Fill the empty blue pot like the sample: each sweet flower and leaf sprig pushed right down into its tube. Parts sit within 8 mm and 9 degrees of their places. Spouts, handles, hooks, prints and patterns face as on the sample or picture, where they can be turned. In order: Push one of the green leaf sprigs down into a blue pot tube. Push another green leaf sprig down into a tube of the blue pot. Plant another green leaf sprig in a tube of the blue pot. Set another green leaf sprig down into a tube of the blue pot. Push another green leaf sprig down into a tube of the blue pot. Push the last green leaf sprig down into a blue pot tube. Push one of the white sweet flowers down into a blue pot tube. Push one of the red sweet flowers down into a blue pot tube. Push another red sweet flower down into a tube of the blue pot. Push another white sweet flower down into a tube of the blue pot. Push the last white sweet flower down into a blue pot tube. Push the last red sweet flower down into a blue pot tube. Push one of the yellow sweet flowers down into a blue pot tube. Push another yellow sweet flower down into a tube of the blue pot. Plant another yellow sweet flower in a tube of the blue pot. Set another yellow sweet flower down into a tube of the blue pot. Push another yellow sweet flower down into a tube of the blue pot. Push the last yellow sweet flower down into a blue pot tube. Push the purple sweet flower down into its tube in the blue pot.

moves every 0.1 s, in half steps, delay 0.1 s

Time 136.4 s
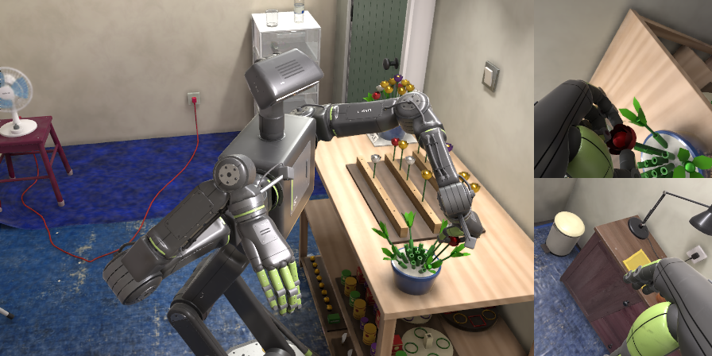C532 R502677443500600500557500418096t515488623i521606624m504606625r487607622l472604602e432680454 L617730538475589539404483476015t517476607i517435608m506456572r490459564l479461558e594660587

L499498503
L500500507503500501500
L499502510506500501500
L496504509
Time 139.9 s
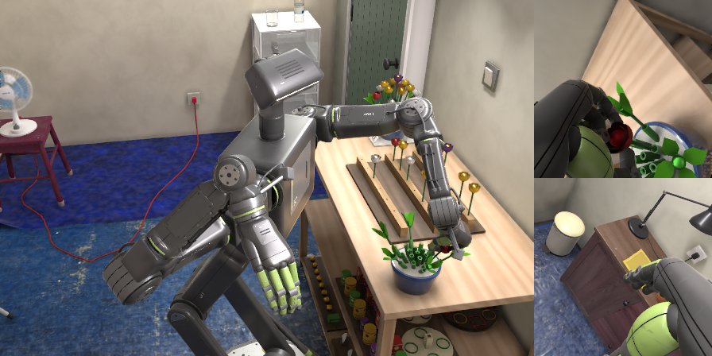C532 R502677442500600500557500418096t515488623i521606624m504606625r487607622l472604602e432680454 L614741544474587541405483475015t517475607i518435608m506456568r490459561l479460555e597665590

L505472492t498506499i498490499m500500505l500501503
L515454493t500503499m500500505r500501503
L530452526497502499500i500499500r500500502l500501502
L542462568496504500500m500500502r500500502
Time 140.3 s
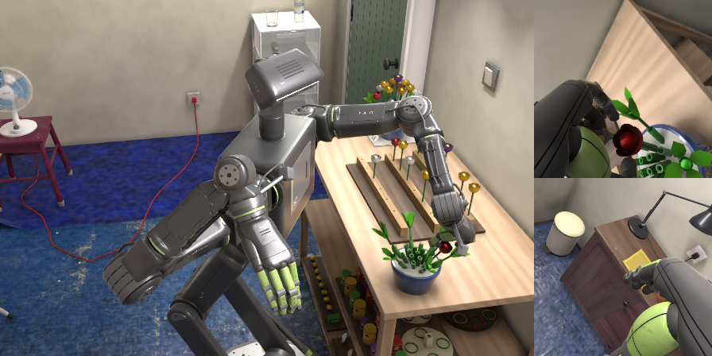C532 R502677442500600500557500418096t515488623i521606624m504606625r487607622l472604602e432680454 L616734543474587541404483476029t516484607i516423607m506457573r490460564l479461558e597661592

L546474594493508500500r500500502l500500501e514472599
L541484601490510499500e510476607
L536490605488510500500e503484616
L531492603488510500500e495492618
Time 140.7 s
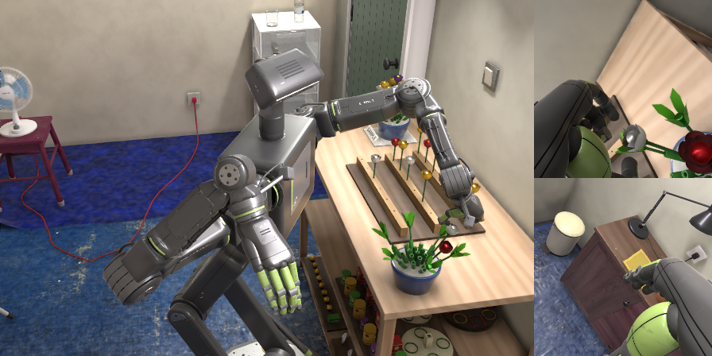C532 R502677443500600500557500418096t515488623i521606624m504606625r487607622l472604602e432680454 L626729563477590537403482483029t516484607i516423608m506457574r490460566l479461559e599656617

L526494604490512499500e486500619
L523496606490512499500e478504620
L521498610490512499500e469512618
L518498609490512499500e461518616
